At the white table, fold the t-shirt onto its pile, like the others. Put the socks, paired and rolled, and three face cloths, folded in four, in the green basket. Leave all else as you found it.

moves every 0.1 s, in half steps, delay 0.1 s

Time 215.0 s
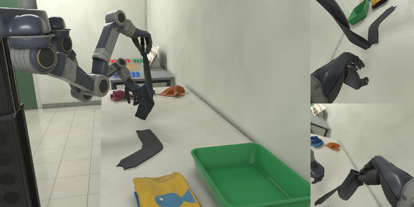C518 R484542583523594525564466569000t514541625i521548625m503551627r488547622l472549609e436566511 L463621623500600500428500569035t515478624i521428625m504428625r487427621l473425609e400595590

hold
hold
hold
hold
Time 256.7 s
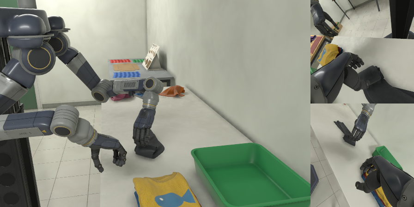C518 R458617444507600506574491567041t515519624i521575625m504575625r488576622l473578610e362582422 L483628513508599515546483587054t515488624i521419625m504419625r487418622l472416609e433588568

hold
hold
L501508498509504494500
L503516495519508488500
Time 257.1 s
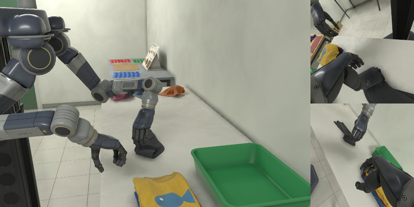C518 R458617444507600506574491567041t515519624i521575625m504575625r488576622l473578610e362582422 L483628512508598516545482587054t515488624i521419625m504419625r487418622l472416609e433588567

L503520492522508488500
L504522493520508487500
L504522493520508487500
L503520495519508488500
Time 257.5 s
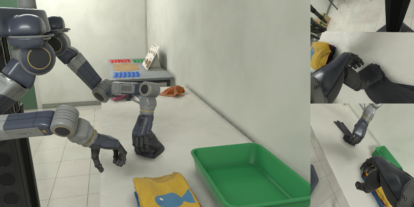C518 R458617444507600506574491567041t515519624i521575625m504575625r488576622l473578610e362582422 L485633511519593531548464580054t515488624i521419625m504419625r487418622l472416609e435587565

L501520498512506493500
L501520503
L498518503
L498516503
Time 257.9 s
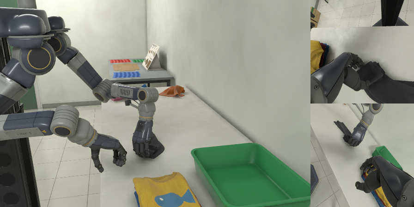C518 R458617444507600506574491567041t515519624i521575625m504575625r488576622l473578610e362582422 L485637511524590537549456575054t515488624i521419625m504419625r487418622l472416609e436586563

L498510503
L499504502501500498500
hold
L497498501
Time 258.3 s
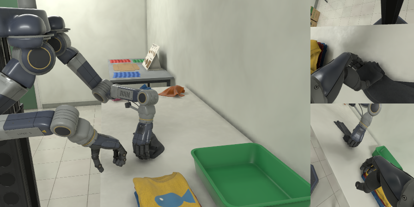C518 R458617444507600506574491567041t515519624i521575625m504575625r488576622l473578610e362582422 L485639511524590537549456575054t515488624i521419625m504419625r487418622l472416609e435587563

Lt500497500i500503500m500503500r500503500l500503500
L498500503t500494500i500505500m500505500r500505500l500506500
L500502504i500505500m500505500r500505500
L501502506t500496500i500505500m500505500r500505500l500506500
L502502504t500496500i500505500m500505500r500505500l500506500
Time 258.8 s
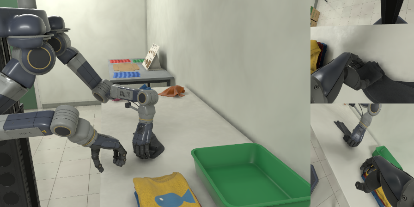C518 R458617444507600506574491567041t515519624i521575625m504575625r488576622l473578610e362582422 L486640511524590537549456575045t515483624i521423625m504423625r487422622l472421609e435587563

L501502503i500505500m500505500r500505500l500505500
L500502504t500496500i500505500m500505500r500505500l500505500
L501502506499500502500t500496500i500505500m500505500r500505500l500505500
L501502506t500496500i500505500m500505500r500505500l500505500
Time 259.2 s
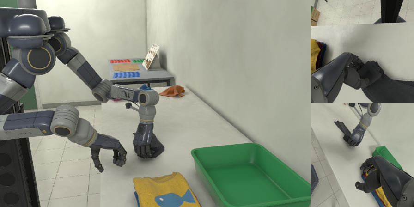C518 R458617444507600506574491567041t515519624i521575625m504575625r488576622l473578610e362582422 L486640512524590537549456575035t515479624i521429625m504429625r487428622l472428609e435587563

L500502504t500496500i500505500m500505500r500505500l500505500
L500502504t500496500i500505500m500505500r500505500l500505500
L500502504t500496500i500506500m500506500r500505500l500505500
L501502506t500495500i500506500m500506500r500505500l500505500
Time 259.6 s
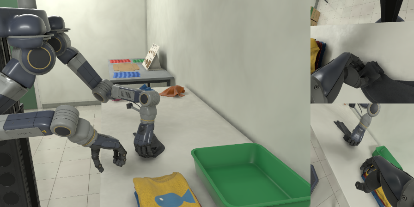C518 R458617444507600506574491567041t515519624i521575625m504575625r488576622l473578610e362582422 L487641513524590537549456575024t515475624i521435626m504435626r487435622l472434609e435587563

Lt500495500i500506500m500506500r500505500l500505500
Lt500495500i500506500m500506500r500505500l500505500
Lt500494500i500506500m500506500r500506500l500505500
Lt500494500i500507500m500506500r500506500l500505500
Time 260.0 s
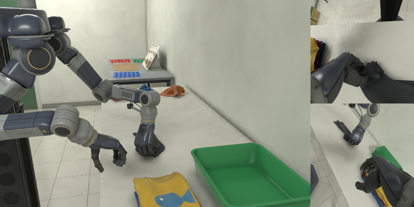C518 R458617444507600506574491567041t515519624i521575625m504575625r488576622l473578610e362582422 L487641513524590537549456575013t515471625i521442626m504442626r487441622l472441609e435587563

Lt500493499i500507499m500507499r500506500l500505500
Lt500492499i500508498m500507499r500506500l500505500
Lt500494498i499505498m500503498r500506500l500506500
Lt501485496i499509497m501504497
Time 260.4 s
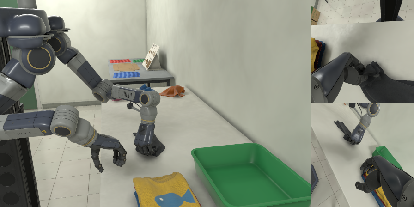C518 R458617444507600506574491567041t515519624i521575625m504575625r488576622l473578610e362582422 L487641513524590537549456575006t515469625i522448626m504448627r487448622l472447609e435587563

Lt502476492i498513495m501507496
Lt503473490i498515494m501508496
hold
L500496504494498501500
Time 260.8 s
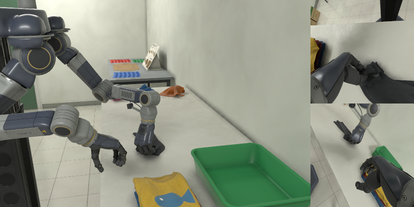C518 R458617444507600506574491567041t515519624i521575625m504575625r488576622l473578610e362582422 L487641513524590537549456575003t515467625i520449626m504448626r487452622l472451609e435587563

L502488511487494506500
L505482515482490510500
L505480515482490510500
L505480515482490510500
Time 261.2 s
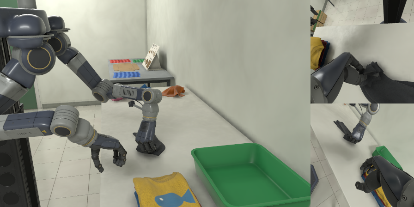C518 R458617444507600506574491567041t515519624i521575625m504575625r488576622l473578610e362582422 L488639515518594530548465581003t514467625i517449626m504448626r487452622l472451609e435587565

L505480515482490510500
L503482518482488510500
L502482520481484507500
L500484522480480506500
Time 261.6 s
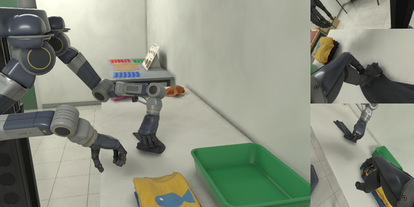C518 R458617444507600506574491567041t515519624i521575625m504575625r488576622l473578610e362582422 L489635517509598518543480588003t514467625i517449626m504448626r487452622l472451609e434587568

L498486522480480506500
L498486522481480507500
L498486522480480509500
L500488519484484506500
